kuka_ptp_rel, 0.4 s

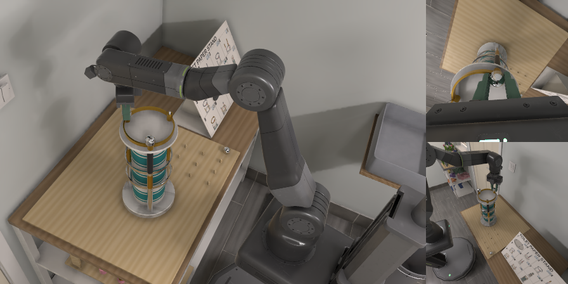R joints -13 36 62 0 82 153, 626 64 1150, 0 0 -100, 65 -76 0, 26. Torso joints 515. Base. Camera 39 702 2066, 27 -58 -76, -83 -54 11

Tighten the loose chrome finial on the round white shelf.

PTP_REL {A1 0.08, A2 -0.08, A3 0.13, A4 0.07, A5 -0.03, A6 12.71}
GRIP(0.0)
